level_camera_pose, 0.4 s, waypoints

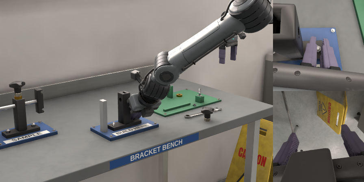R 456 500 2246, 0 100 0, 68 0 74, 94. L -10 515 1467, -32 66 67, 90 0 44, 13. Base. Camera 557, 0 28 96, 100 1 0
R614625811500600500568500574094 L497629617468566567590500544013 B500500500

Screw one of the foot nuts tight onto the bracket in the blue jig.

R614625812 L497629617474567570594500534000
